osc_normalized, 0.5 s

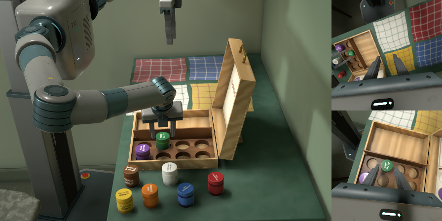R 481 -224 889, -14 44 -89, 95 31 0, 55. L 449 89 1108, 0 -1 -100, -5 100 -1, 47. Base. Camera 829 -1424 1751, -23 82 -52, 97 23 -5

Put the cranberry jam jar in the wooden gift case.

[0.258, -0.210, 0.179, -0.158, -0.106, 0.211, 0.07, 0.000, 0.000, 0.000, 0.000, 0.000, 0.000, 0.27, 0.000, 0.000, 0.000]
